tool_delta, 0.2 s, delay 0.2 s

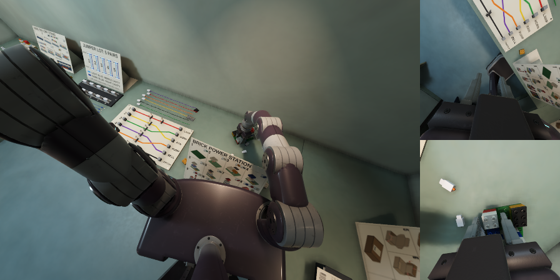R 203 882 516, -11 99 -4, -35 0 94, 46. L -362 527 267, 0 100 0, 95 0 30, 38. Base. Head 12 60. Camera 927, 0 87 50, 100 0 0

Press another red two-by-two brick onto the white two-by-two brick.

R500500494500500500500 L500500500 B500500500
